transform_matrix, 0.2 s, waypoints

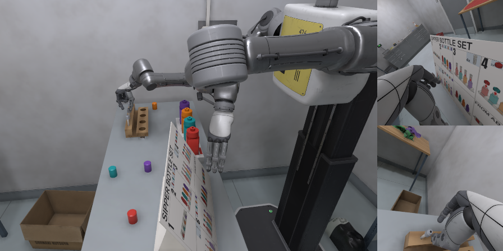R 733 -371 154, 0 0 -100, 86 -50 0, 15, tips 15 29 134, 17 72 135, 7 47 80, -11 43 72. L 414 139 209, 0 0 -100, -35 -94 0, 104, tips 9 10 133, 25 -112 135, 6 -113 135, -11 -113 131. Base. Camera 594 745 696, -13 -85 -51, -99 15 1
right matrix: 0.504 0.864 -0.002 0.733 0.864 -0.504 -0.003 -0.371 -0.004 0.000 -1.000 0.154; gripper: 0.015; thumb: 0.015 0.029 0.134; index: 0.017 0.072 0.135; middle: 0.007 0.047 0.080; ring: -0.011 0.043 0.072
left matrix: 0.936 -0.352 -0.003 0.414 -0.352 -0.936 -0.001 0.139 -0.002 0.002 -1.000 0.209; gripper: 0.104; thumb: 0.009 0.010 0.133; index: 0.025 -0.112 0.135; middle: 0.006 -0.113 0.135; ring: -0.011 -0.113 0.131
base: 0.000 0.000 0.000

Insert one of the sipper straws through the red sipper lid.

right matrix: 0.504 0.864 -0.002 0.733 0.864 -0.504 -0.003 -0.371 -0.004 0.000 -1.000 0.142; gripper: 0.014; index: 0.016 0.073 0.135
left matrix: 0.936 -0.352 -0.003 0.414 -0.352 -0.936 -0.002 0.139 -0.002 0.003 -1.000 0.209
